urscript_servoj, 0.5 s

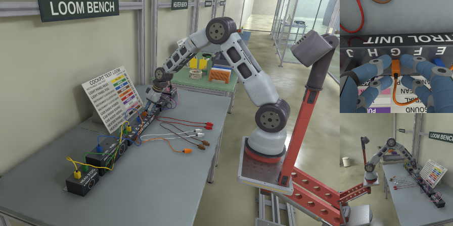R joints 13 36 101 14 21 -115, 926 -128 82, 38 0 -92, 0 100 1, 12, tips 18 -14 147, 18 14 147, -18 15 147, -18 -14 147. Torso joints 415. Base. Camera 421 1015 679, 27 -86 -44, -94 -33 4
servoj([0.2295, 0.6298, 1.7686, 0.2530, 0.3732, -2.0155])
rq_move(231)
set_thumb([0.018, -0.014, 0.147])
set_index([0.018, 0.014, 0.147])
set_middle([-0.018, 0.015, 0.147])
set_ring([-0.018, -0.014, 0.147])
set_torso([0.415])
set_base([0.000, 0.000, 0.0000])

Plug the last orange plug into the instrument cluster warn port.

servoj([0.2155, 0.5268, 1.7847, 0.0875, 0.5475, -1.8912])
rq_move(227)
set_thumb([0.018, -0.015, 0.147])
set_index([0.018, 0.016, 0.147])
set_middle([-0.018, 0.016, 0.147])
set_ring([-0.018, -0.015, 0.147])
set_base([0.000, 0.000, 0.0001])
